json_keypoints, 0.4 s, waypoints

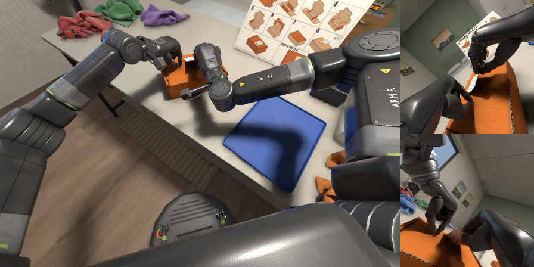R 623 -129 909, 81 4 -59, 59 3 81, 0, tips 15 40 124, 21 51 125, 4 53 125, -13 47 121, -27 49 109. L 663 -60 870, 25 -32 -91, -57 72 -41, 0, tips 13 -41 123, 19 -51 125, 6 -44 68, -10 -41 60, -21 -40 55. Base. Camera 145 -17 1246, 45 -14 -88, -22 -97 4
{"right": {"points": [525.8, -133.2, 980.2, 616.8, -128.8, 901.3, 628.5, -128.3, 917.5], "thumb": [14.6, 40.3, 124.4], "index": [21.0, 51.4, 125.3], "middle": [3.8, 52.7, 125.3], "ring": [-12.7, 46.8, 121.3], "little": [-27.2, 49.4, 109.5]}, "left": {"points": [632.9, -22.0, 979.5, 657.2, -53.2, 865.7, 668.5, -67.6, 873.8], "thumb": [13.4, -40.9, 122.5], "index": [18.5, -51.5, 125.4], "middle": [6.4, -43.7, 67.5], "ring": [-9.9, -41.2, 60.2], "little": [-21.4, -40.1, 54.8]}, "base": [0.0, 0.0, 0.000]}

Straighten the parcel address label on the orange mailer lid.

{"right": {"points": [515.9, -130.9, 957.1, 608.5, -127.3, 880.3, 620.0, -126.9, 896.7], "thumb": [14.7, 45.4, 122.4], "index": [21.0, 47.4, 124.3], "middle": [4.2, 50.1, 123.5], "ring": [-12.7, 46.7, 121.3], "little": [-28.0, 50.1, 109.4]}, "left": {"points": [632.9, -22.0, 979.3, 657.2, -53.1, 865.5, 668.5, -67.5, 873.6], "thumb": [14.3, -43.4, 122.2], "index": [18.3, -48.3, 124.6], "middle": [6.4, -43.7, 66.9], "ring": [-10.0, -41.1, 60.2], "little": [-20.7, -40.1, 54.8]}, "base": [-0.1, 0.0, 0.000]}
